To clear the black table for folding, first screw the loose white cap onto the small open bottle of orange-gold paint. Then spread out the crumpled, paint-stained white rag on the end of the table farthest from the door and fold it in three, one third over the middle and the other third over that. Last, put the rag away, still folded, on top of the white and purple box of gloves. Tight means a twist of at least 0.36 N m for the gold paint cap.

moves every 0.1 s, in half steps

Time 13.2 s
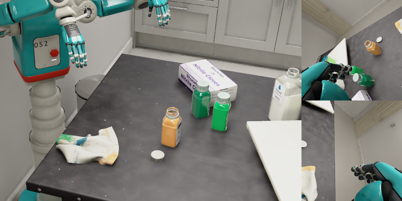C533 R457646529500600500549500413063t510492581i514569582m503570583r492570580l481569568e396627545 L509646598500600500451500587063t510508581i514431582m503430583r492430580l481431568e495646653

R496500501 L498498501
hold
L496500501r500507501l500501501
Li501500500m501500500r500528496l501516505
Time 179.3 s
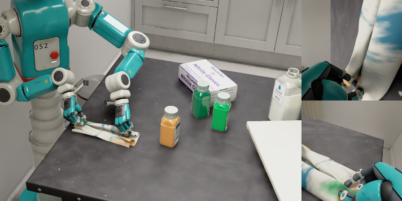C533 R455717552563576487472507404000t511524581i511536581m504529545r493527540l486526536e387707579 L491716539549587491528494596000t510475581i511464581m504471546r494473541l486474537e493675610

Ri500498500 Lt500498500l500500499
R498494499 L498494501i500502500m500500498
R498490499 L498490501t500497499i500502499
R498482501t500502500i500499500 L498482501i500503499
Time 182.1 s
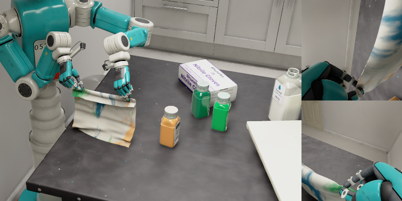C533 R454683550563576487472507404000t510525581i511535582m504529544r493528540l486527536e408699578 L491683538550586492528493596000t510475581i511465582m505471544r494473540l486474536e496660607

hold
hold
hold
hold
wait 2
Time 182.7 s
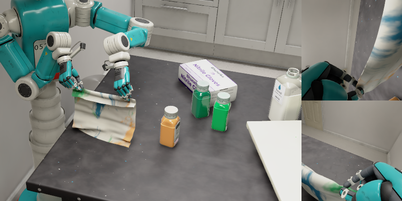C533 R454683550563576487472507404000t510525581i511535582m504529544r493528540l486527536e408699578 L491683538550586492528493596000t510475581i511465582m505471544r494473540l486474536e496660607

R504506524 L502506523
R511514544 L509516544
R514526551e490508514 L513528553
R511538546e482510499 L512538549
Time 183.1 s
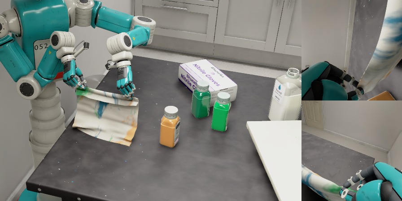C533 R456686557563576487472507404000t510525581i511535582m504529544r493528540l486527536e407701581 L493687545550586491528493596000t510475581i511465582m505471544r494473540l486474536e498662614

R510546542e477510492 L510544542
R510548540e480508491 L508546539
R510546540e484504490 L510546540
R508546539e490502489 L510546540
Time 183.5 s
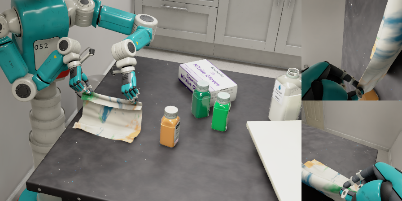C533 R459696565563576487472507404000t510525581i511535582m504529544r493528540l486527536e402702579 L496696553550586491528493596000t510475581i511465582m505471544r494473540l486474536e500664624

R508546539e495500488 L510546540
R510546540e501498490 L510546540
R510546540e504494491 L510546540
R509542537e508494494 L507542537
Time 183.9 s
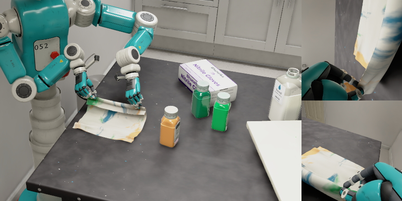C533 R462706574563576487472507404000t510525581i511535582m504529544r493528540l486527536e402702577 L499706561550586491528493596000t510475581i511465582m505471544r494473540l486474536e500666632

R505526522e507496496 L502526523
R500508508 L500508508
hold
hold
hold
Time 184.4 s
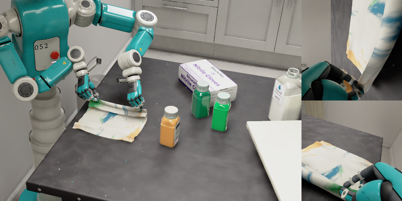C533 R463710576563576487472507404000t510525581i511535582m504529544r493528540l486527536e402702577 L500710564550586492528493596000t510475581i511465582m505471544r494473540l486474536e499666635

hold
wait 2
R490496483e495494480 L492496483
R486494465502500501500e488494468 L486494465502500501500
R484500459504500499500 L483498461504500499500
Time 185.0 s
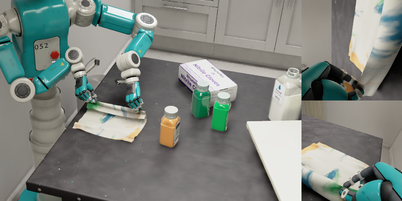C533 R461709572563576488472508404000t510525581i511535582m504529544r493528540l486527536e401701574 L498709560550586492528492596000t510475581i511465582m505471544r494473540l486474536e499667631

R486508465505500497500 L484506467504500499500
R490516481 L490516481502500499500
R495522497502500501500 L495522497502500499500
R500522506 L498522508
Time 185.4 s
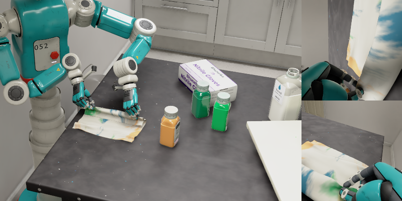C533 R460713568564576490472510404000t510525581i511535582m504529544r493528540l486527536e397702572 L497713556551586494528490595000t510475581i511465582m505471544r494473540l486474536e498670626

R501520513 L501520513
R502518515 L502518515
R502516515 L503516513
R500510508 L500510508
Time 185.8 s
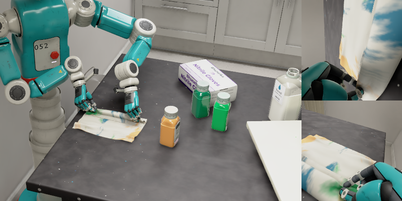C533 R461717571564576490472510404000t510525581i511535582m504529544r493528540l486527536e397703574 L498717559550586495528490595000t510475581i511465582m505471544r494473540l486474536e498671627

hold
hold
hold
R495498495 L495498497
R494498490 L494498490
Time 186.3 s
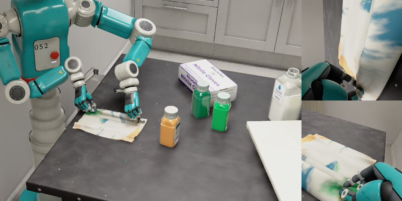C533 R461717571564576490472510404000t510525581i511535582m504529544r493528540l486527536e397703574 L498717559551586494528490595000t510475581i511465582m505471544r494473540l486474536e498671627

R493498488 L493498488
R495500488 L493500488
Rt500501500i500500499m500500501r500500501l500500501 Lt500499500i500499500m500500501
R496502499t500496500i500505500m500499502l501499502 L498500499t500504501i500495501r500500501l500500501
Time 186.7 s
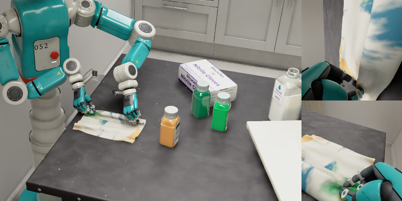C533 R460717568564576490472510404000t510525581i511535582m504529544r493528540l486527536e395703573 L497718556551586495528490595000t510475581i511465582m505471544r494473540l486474536e498672625

R498502501t499493501i499509501m500500505r500500502l500500502 L498500501t500507501i499492501m500502503r500501502
Rt500492501l500500501 L497500503t500508501i499492501m500501503
R499500504t500495501l500500501 L498500506m500500503l500500501
R498498506r500500501l500500501 Lr499499502l500500502
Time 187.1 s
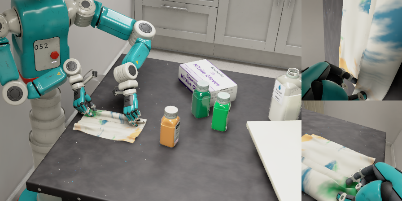C533 R460718569564576490472510404008t510518582i510544583m504529549r493528542l486527538e395703573 L497718557551586494528490595008t510482582i510456583m505472548r494474542l486474537e498672626

R500498508 L498498506t500501500
R500498508l500500501 L500498508
R498498506 L500498508
R498496506 L498496506
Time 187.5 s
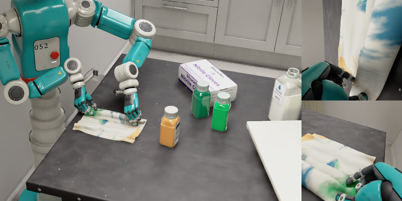C533 R460718570564576490472510404009t510518582i510544583m504529549r493528542l485526539e396703574 L498718558551586494528490595009t510483582i510455583m505471549r493473544l486474539e498672627

R498492506501500498500r500499501 L497492503
R499486504 L498486506
R499478504l501499500e512492493 L498476506
R499470504 L498468506
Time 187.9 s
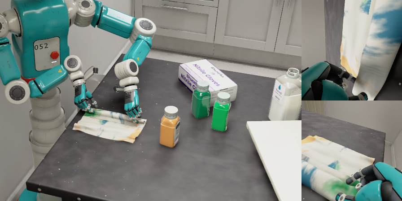C533 R461715571564576490472511405009t510518582i510544583m504529549r493527543l486526539e397703573 L498715559551586494528490595009t510483582i510455583m505471549r493473544l486474539e498670628

R499460504 L497460503
R497456503e523488490 L498456501
R498458501e520490493 L498458501
R498464499e513500514 L498464501
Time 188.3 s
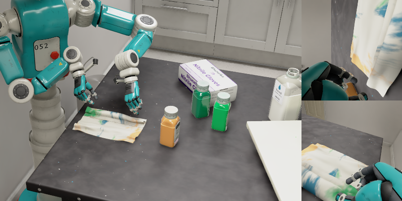C533 R461707571564576490472510404009t510518582i510544583m504529549r493526543l486525539e401701572 L498707559551586495528490595009t510483582i510455583m505471549r493473544l486474539e499667629

R498478501e507504520 L498478501
hold
hold
hold
hold
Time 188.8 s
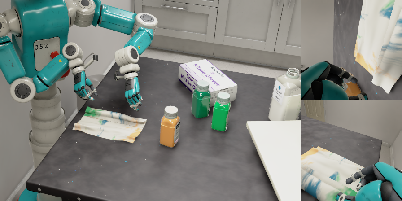C533 R461704571564576490472510404009t510518582i510544583m504529549r493526543l486525539e402701575 L498704559551586494528490595009t510483582i510455583m505471549r493473544l486474539e500666629

R485506478496492501500t500498500i500502500 L490506475495494495500t500502500i500499500
R471514451493482504500t500496500i500504500 L485514448490488491500t500503500i500497500
R463520437490476506500 L480518433488484489500
R463520435491474504500t500496500i500504500 L478520432488484489500t500504500i500496500
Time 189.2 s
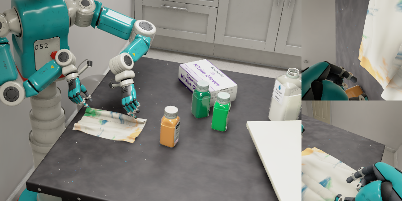C533 R456707563563577493482506402013t510515582i510547583m504529549r493526543l486525539e393702568 L496707550555583494521494598013t510485582i510453583m505471549r493473544l486474539e497671620

R464518439491476504500 L479520437487484488500
R468514448491478504500 L484516444488486491500t500502500e472520441
R479508470495486503500 L488510466493492494500
hold
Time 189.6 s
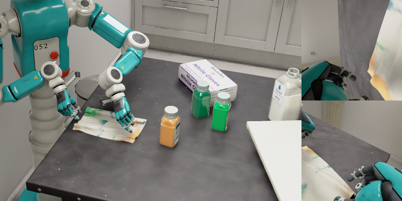C533 R450710552562579499497500400017t510512582i510549583m504529549r493526543l486525539e380699561 L493710539561579493511500599017t510487582i510451583m505471549r493473544l486474539e492675609

hold
hold
hold
R498520493t500501500i500499500e493496496 L499518498t500498500i500502500
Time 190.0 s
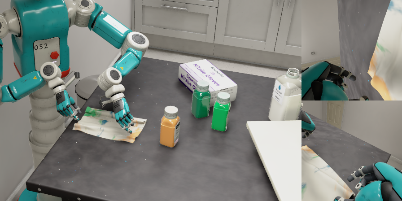C533 R450710553562579499498500400017t510512582i510549583m504529549r493526543l486525539e380699561 L493710539561579493511500599017t510487582i510450583m505471549r493473544l486474539e492676609

R497540487e484498498 L498536493t500499500i500501500
R497544489e487500503 L498540493
R497534495 L497532497
R498518499 L498518501
